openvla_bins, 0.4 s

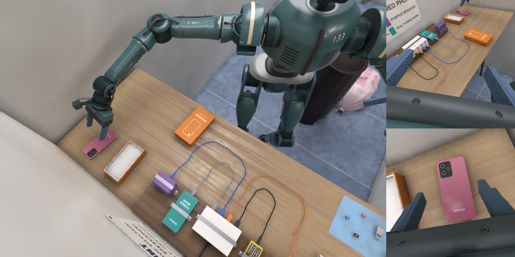R -395 8 899, -38 76 53, -72 -60 34, 81. L 493 -32 587, -91 21 35, 11 -70 71, 110. Base. Camera 891, -4 -44 -90

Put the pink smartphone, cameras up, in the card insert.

117 160 169 128 129 129 188 128 128 128 128 128 128 255 128 128 128
